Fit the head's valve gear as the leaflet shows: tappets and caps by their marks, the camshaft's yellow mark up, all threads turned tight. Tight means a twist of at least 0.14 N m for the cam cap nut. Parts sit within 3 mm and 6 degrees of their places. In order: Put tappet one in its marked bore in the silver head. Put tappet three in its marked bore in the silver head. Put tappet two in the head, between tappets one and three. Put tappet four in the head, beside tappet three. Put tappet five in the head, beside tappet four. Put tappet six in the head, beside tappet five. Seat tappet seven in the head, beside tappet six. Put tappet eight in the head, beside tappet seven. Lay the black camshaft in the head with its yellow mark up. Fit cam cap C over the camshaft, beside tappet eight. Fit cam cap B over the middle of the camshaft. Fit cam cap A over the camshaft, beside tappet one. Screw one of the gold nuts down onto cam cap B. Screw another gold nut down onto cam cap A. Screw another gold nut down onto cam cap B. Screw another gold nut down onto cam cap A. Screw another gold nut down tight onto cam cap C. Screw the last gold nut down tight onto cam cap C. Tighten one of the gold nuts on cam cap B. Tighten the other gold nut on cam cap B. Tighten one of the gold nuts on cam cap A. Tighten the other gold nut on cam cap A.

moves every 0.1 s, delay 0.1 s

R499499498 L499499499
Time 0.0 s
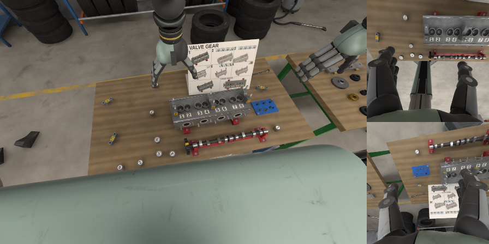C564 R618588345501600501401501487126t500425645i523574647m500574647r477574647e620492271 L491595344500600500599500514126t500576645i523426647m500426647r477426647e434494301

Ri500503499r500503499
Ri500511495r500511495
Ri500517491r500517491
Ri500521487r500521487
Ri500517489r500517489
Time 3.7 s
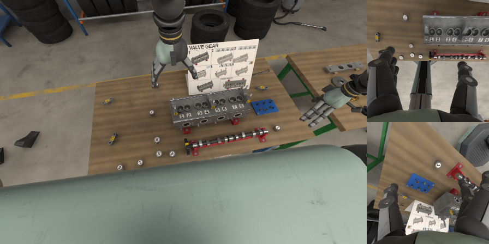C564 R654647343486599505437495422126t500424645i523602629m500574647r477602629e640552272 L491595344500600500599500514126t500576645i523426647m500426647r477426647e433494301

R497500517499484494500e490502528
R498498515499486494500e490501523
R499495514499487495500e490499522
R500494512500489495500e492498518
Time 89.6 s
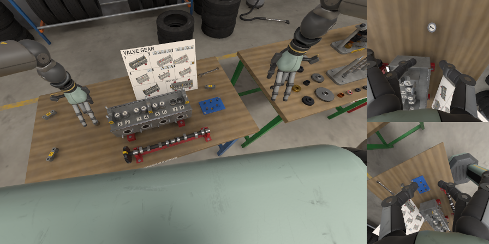C564 R595617360500600500496500400041t500469645i523603629m500529647r477602629e628529297 L381653347500600500469500595048t500534645i523398629m500468646r477398629e370542283

L473544495e504528504
L474542495e506527506
L479535497
L486525498
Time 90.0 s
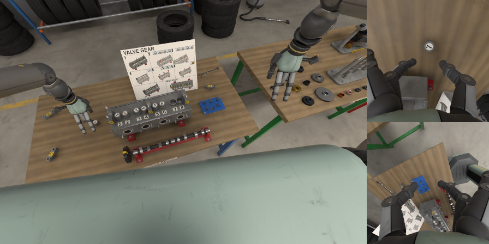C564 R595617360500600500496500400041t500469645i523603629m500529647r477602629e628529297 L369672345500600500469500595048t500534645i523398629m500468646r477398629e372553285

L493516498
L498506498
hold
hold
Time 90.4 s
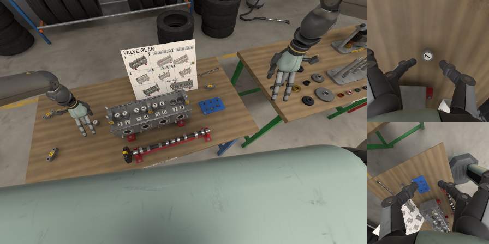C564 R595617360500600500496500400041t500469645i523602629m500529647r477602629e628529296 L367678345500600500469500595048t500534645i523398629m500468646r477398629e373559286

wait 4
L501499499
hold
hold
hold
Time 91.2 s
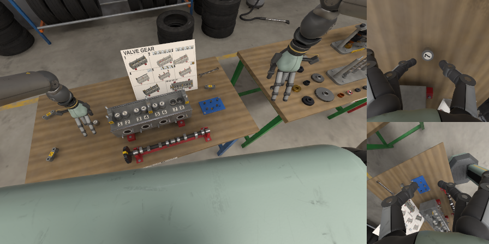C564 R595617360500600500496500400041t500469645i523603629m500529647r477602629e628529297 L367678345500600500469500595048t500534645i523398629m500468646r477398629e373558286

L500507499
L500514498
L500517498
L500515499
